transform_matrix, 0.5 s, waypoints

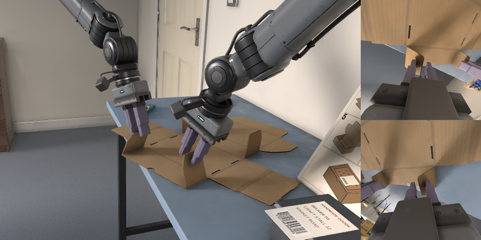R 141 -96 64, -1 37 -93, 3 -93 -37, 26. L 135 80 64, 1 -38 -93, 3 -93 38, 26. Base. Camera -364 -551 382, 67 66 -33, 71 -70 5
right matrix: 1.000 0.027 -0.011 0.141 0.029 -0.928 0.372 -0.096 0.000 -0.372 -0.928 0.064; gripper: 0.026
left matrix: 0.999 0.033 0.012 0.135 0.035 -0.926 -0.376 0.080 -0.001 0.377 -0.926 0.064; gripper: 0.026
base: 0.000 0.000 0.000

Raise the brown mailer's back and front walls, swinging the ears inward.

right matrix: 1.000 0.027 -0.013 0.142 0.030 -0.927 0.374 -0.122 -0.002 -0.374 -0.927 0.067
left matrix: 0.999 0.034 0.011 0.135 0.036 -0.925 -0.377 0.107 -0.003 0.377 -0.926 0.067
